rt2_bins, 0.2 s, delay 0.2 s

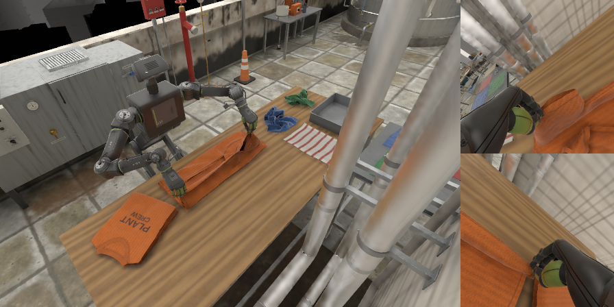R 548 -244 97, -1 0 -100, 100 0 -1, 0, tips 18 50 121, 24 58 126, 4 54 124, -12 51 122, -27 53 109. L 550 257 204, 0 -1 -100, -100 0 0, 0, tips 15 -50 120, 20 -56 125, 4 -53 124, -13 -50 122, -28 -52 109. Base. Camera 1326 -603 1113, -54 49 -68, 70 71 -4

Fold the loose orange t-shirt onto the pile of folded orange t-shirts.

0 128 128 127 128 128 128 255 128 128 128 128 128 128 128 128 128 128 128 128 128 128 128 123 128 126 128 128 128 255 128 128 128 128 128 128 128 128 128 128 128 128 128 128 128 128 128 128
